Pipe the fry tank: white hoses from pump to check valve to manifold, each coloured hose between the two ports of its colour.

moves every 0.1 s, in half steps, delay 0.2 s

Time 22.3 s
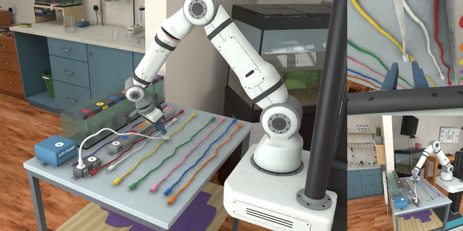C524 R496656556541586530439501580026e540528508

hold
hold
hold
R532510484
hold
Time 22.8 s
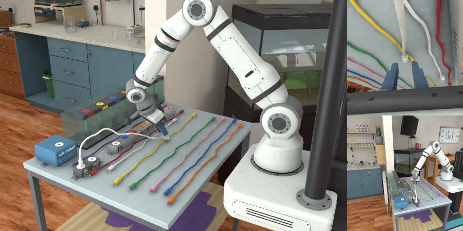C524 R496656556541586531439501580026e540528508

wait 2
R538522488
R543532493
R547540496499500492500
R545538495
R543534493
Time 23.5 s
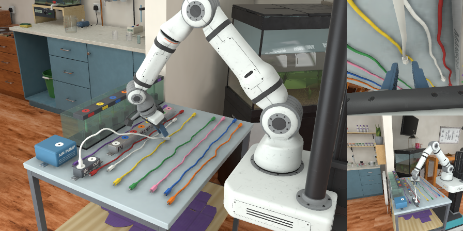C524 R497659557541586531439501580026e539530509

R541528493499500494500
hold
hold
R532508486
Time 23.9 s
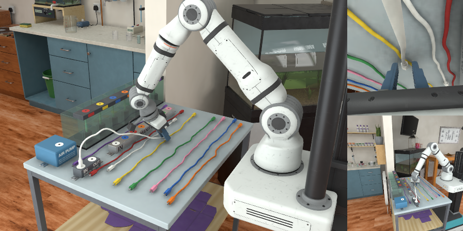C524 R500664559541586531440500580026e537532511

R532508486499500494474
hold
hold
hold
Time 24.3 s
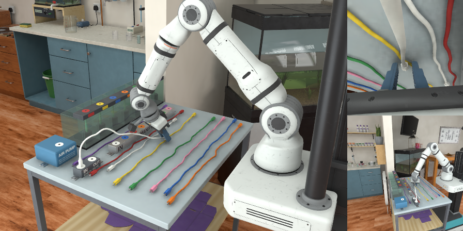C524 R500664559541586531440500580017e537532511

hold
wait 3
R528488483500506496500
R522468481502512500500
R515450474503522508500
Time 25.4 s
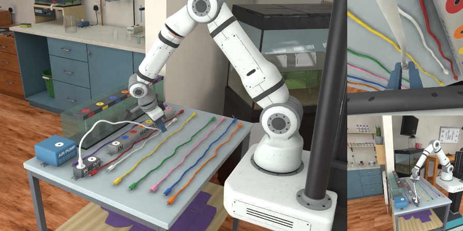C524 R494650556535589528457489589013e545524506

R477450457507532513500
R473458456507532513500
R471466456508530515500
R469476456508530515500
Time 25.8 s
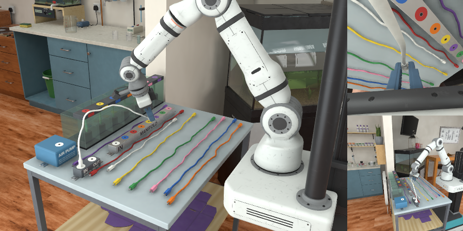C524 R482636551527592527481478596013e550520501

R469484458508530513500
R467494458508530513500
R467498458510530515500
R469500458510530515500
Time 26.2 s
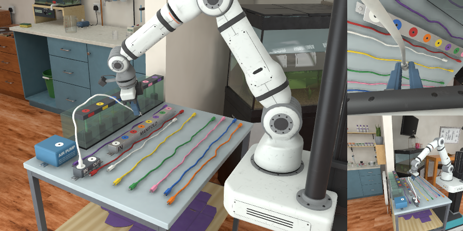C524 R469629545519594528505470595013e549520498

R471502458510530515500
R471506460510530513500
R473508460510530513500
R475508461510530513500
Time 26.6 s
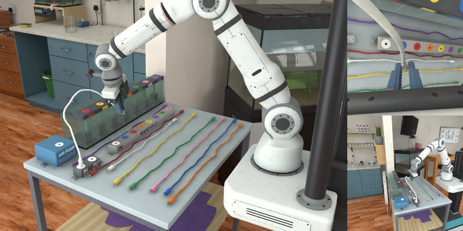C524 R454626539509594533531466589013e544522494

R477510461510528515500
R479516461510528513500
R480522463510528513500
R480530463513530512500
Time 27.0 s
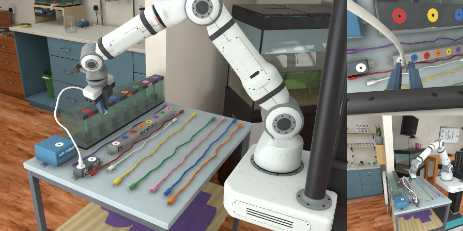C524 R440623534500592539554467578013e539526491

R484538464513530512500
R486550462513528512500
R490560465513528512500
R496568467513528510500
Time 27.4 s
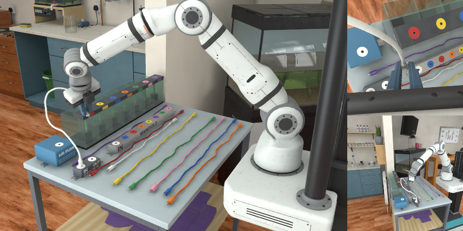C524 R426625528494588546574473562013e530532487

R502576470513528510500
R511584475513528508500
R521588478513526508500
R532590482511524505500
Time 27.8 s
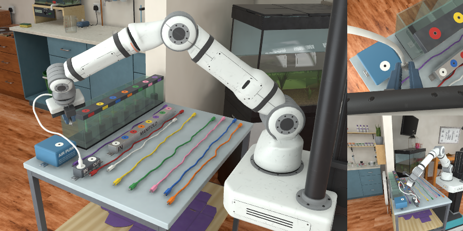C524 R413632523488583555588484544013e521543483

R544590485512522501500
R556590491509518495500
R565588494507512489500
R575574497
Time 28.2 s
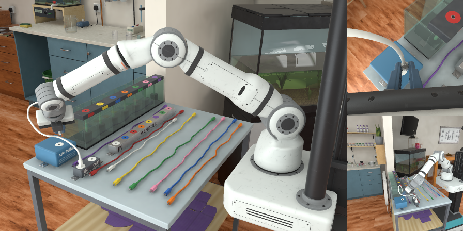C524 R406640521485577562596496528013e514553480

hold
hold
hold
hold
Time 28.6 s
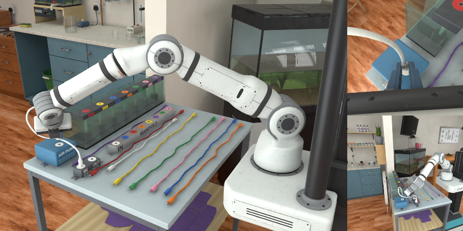C524 R404643521484576563596498526013e512555480

hold
R585550498
R585550498503500478500
hold
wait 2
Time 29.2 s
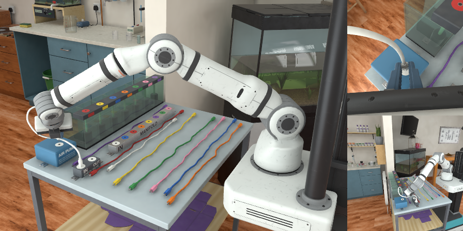C524 R405643521484576563596499526013e513554480

R581552498
R581556498503500478500
R581562498504500480500
R581564498
R581564498
R579564497
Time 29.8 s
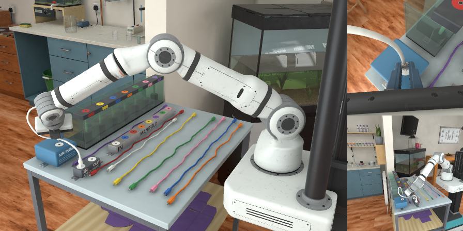C524 R405644521483576563596499527013e513555479

R581566498
R581566498
R583566498
R583568498503502478500
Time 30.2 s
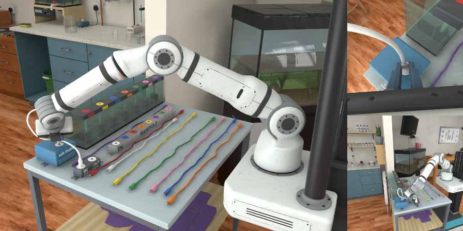C524 R405647521483575563596500527013e512556479

R583570498
R583572498
R583574498
hold
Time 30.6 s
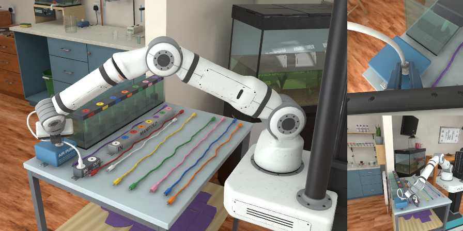C524 R405648521482575564596500527013e511557479

R583566498
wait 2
R583560498
R583556498499502478514
hold
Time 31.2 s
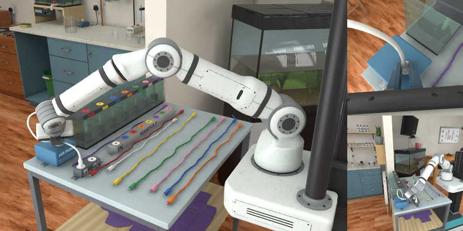C524 R405649521482575564596500527013e511557479

hold
hold
hold
hold
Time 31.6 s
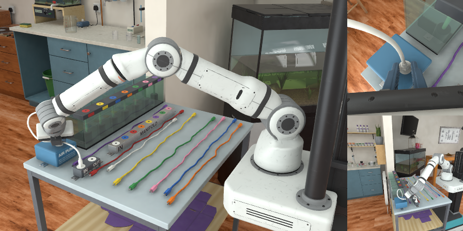C524 R405649521483576563596500527027e511557480

hold
hold
R581552498
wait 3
R583534482
R585512466
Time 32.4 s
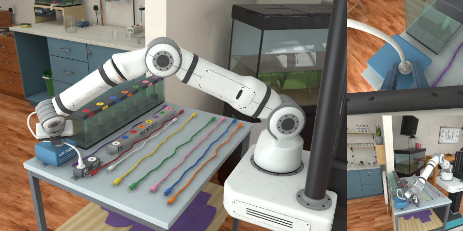C524 R405649521483576563596500527027e511557480

R587486444500502480500
R591474434498504484500
R587464430489506489500
R587462430481508494500
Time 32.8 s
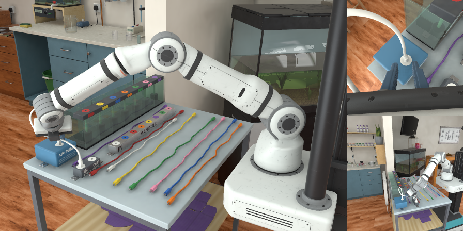C524 R407638512482577562597502525027e516550475

R585460434474510497500
R584462440472512499500
R585464450470512500500
R583466462468512502500
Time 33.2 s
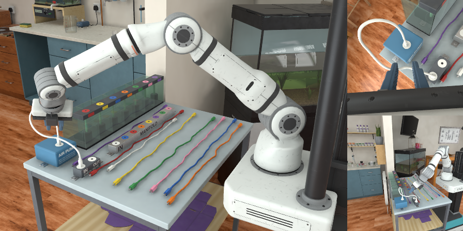C524 R412621498478585548597515518027e527536473

R585470476466510500500
R584476486466510500500
R583484496464510500500
R584488502464510500500
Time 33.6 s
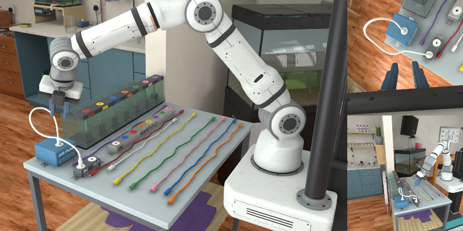C524 R420607493472592527596527506027e541524477

R586496508464508500500
R583502512464508500500
R581512514462508499500
R579522514462508499500
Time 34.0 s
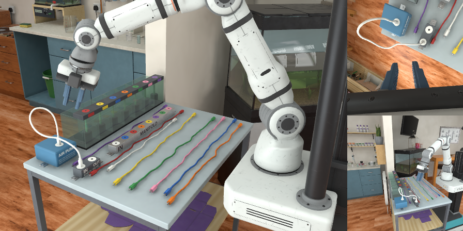C524 R430602495467594504594533493027e554516483

R579534514462508497500
R577546513460508495500
R573560513460508495500
R569574510458508495500
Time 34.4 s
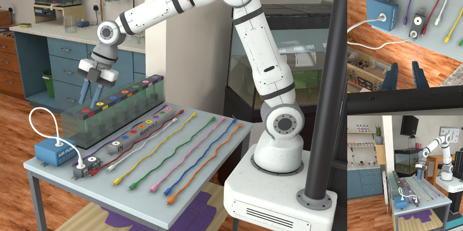C524 R441606500464592481593532479027e562512489

R566590508459508493500
R562606507459508491500
R558618505461508489500
R554620501461508489500
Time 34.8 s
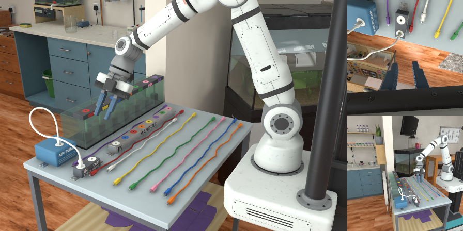C524 R449621505464584459591523466027e558515496

R549620496461508487500
R545618493461510487500
R539610491463510487500
R538598484467510488500
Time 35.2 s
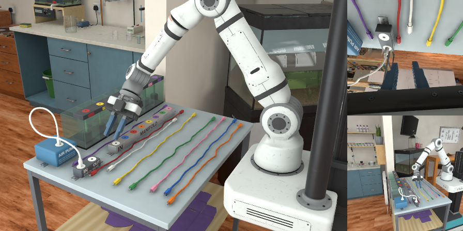C524 R454642508464573442589509456027e545524508

R533580480477506489500
R529562477487502490500
R527536477
R529520479
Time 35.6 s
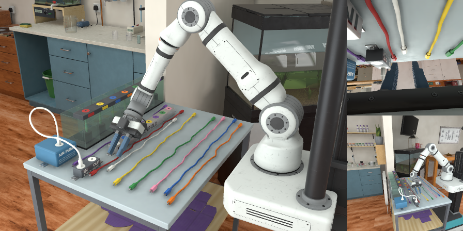C524 R455656509463565433588500452027e535535516

hold
hold
R525524475497502494500
R522534468
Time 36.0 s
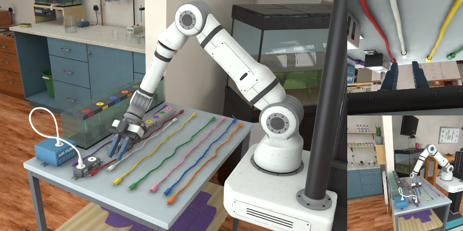C524 R455657508464565433588500452027e535536516

R520540464
R520538468498500496500
R524536471
R526530471
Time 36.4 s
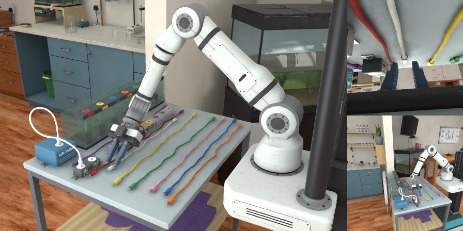C524 R453662506463565434587500451027e532539516

R525522477
hold
hold
R530512482497500494474
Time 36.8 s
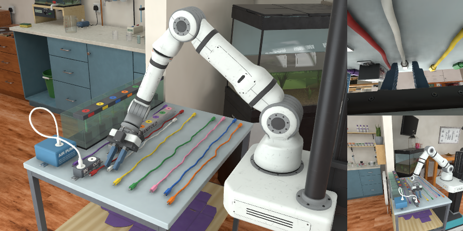C524 R452664504463565434587501451027e530540515

hold
hold
hold
hold
hold
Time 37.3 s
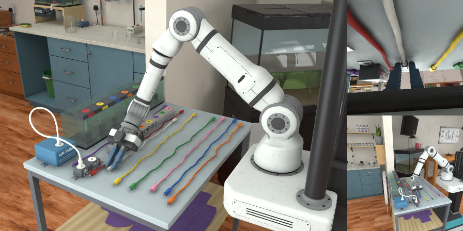C524 R452664504463566434587501451014e530540515

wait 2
R532490484501498492500
R532466488507494491500
R533448494517488490500
R536448498526482489500
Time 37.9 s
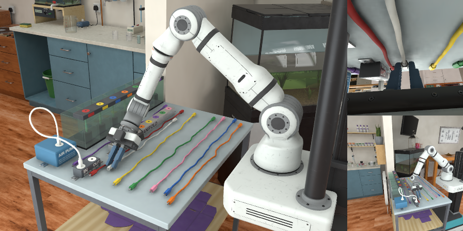C524 R452660505465568436588501453014e533536513

R536452504531480490500
R535458508532480488500
R537468511532480488500
R537478513532478488500
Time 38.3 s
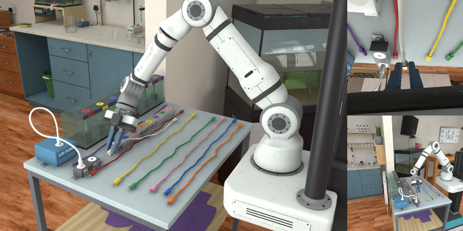C524 R452647510474582450593509465014e542526506

R537492513531478490500
R537500514531478490500
R539510515531478490500
R539514515533478490500
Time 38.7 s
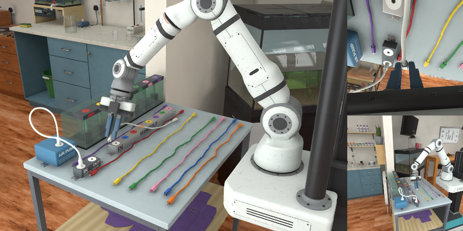C524 R452639516481593468597514482014e546522502

R539518513533478490500
R539516511533478490500
R541514511533478492500
R541512511535480492500
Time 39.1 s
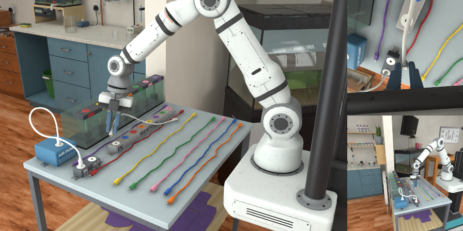C524 R452638522485598490599516501014e548520498

R539514513535480494500
R537516513535480494500
R534518516537478494500
R532522516537480494500
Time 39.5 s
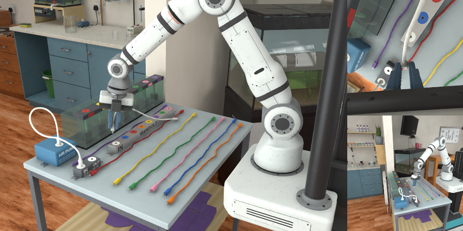C524 R453636527483598512597515518014e550518494

R528530519537480496500
R524538521536480498500
R519542522538482501500
R517544522538486503500
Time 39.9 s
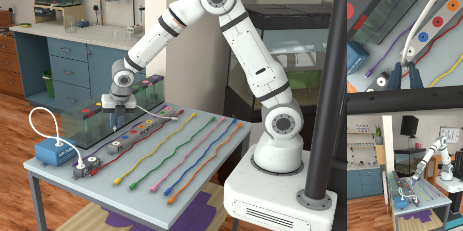C524 R453639532478592533593510535014e550519492

R516546518536488502500
R512548514532490504500
R511548505524494505500
R512544499514496504500
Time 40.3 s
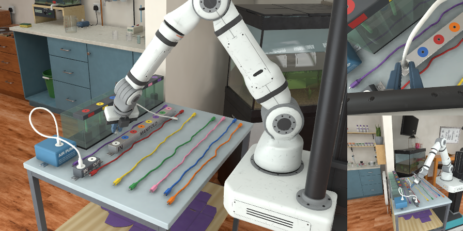C524 R453646537471581551588502547014e543522491

R514530498
hold
hold
hold
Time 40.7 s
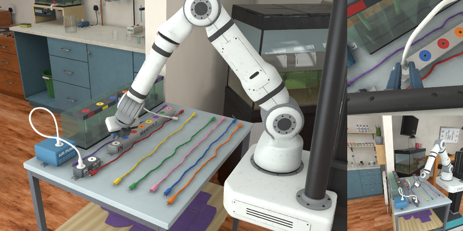C524 R452651538467577555586500551014e539525491

R517510494500506500500
hold
hold
hold
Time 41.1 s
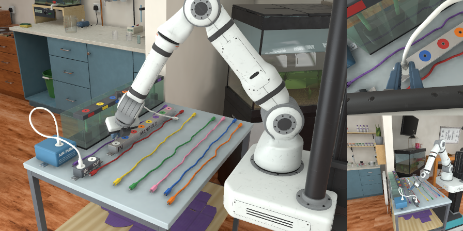C524 R452651538468577555586500551014e539525491

hold
hold
hold
hold
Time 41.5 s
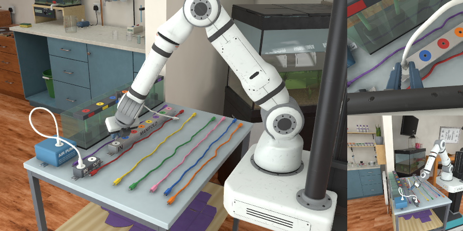C524 R452651538468577555586500551014e539525491

hold
hold
R519512494
R517516494502506500500
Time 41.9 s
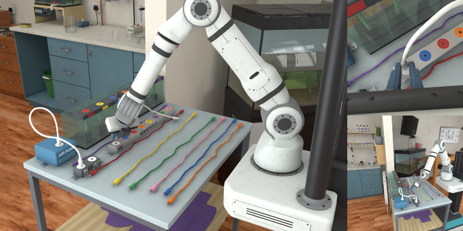C524 R452651538468577555586500551014e539525491

R517518494
R517520494
R519520494
R519522494
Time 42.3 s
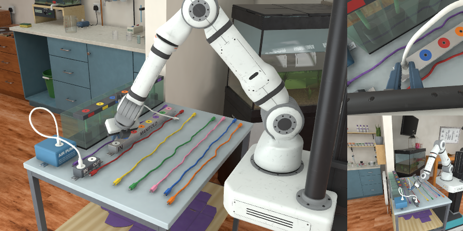C524 R452653538468576556586499551014e538526491

R517522494
R517520496
R517522496500506502500
R517524496
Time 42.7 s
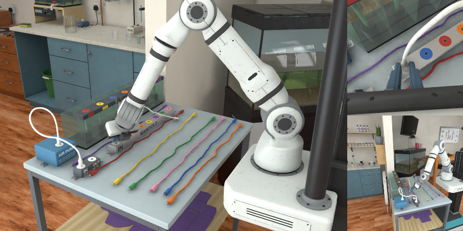C524 R452655538468576556586499551014e536528491

R517528496
R517530496
R519530494
hold
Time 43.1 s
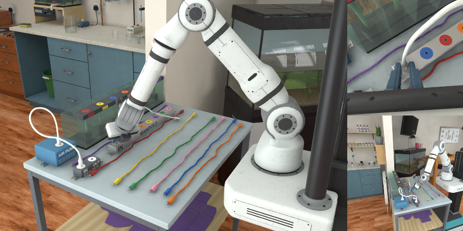C524 R452656538467575557586500550014e535529491

R519522494
hold
hold
R519518494
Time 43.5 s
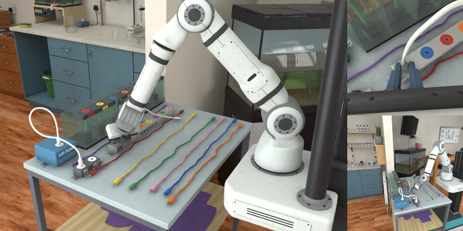C524 R452657538467575558586500551014e534529491

R519514494496506498512
hold
R519514494496506500500
hold
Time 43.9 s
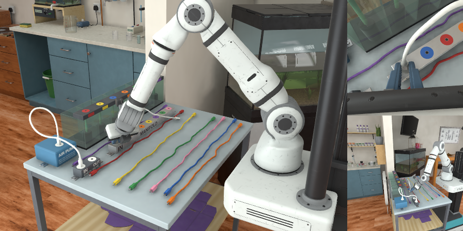C524 R452657538468575557586499551023e534529491

hold
hold
hold
R524488481498502498500
R534466466498498496500
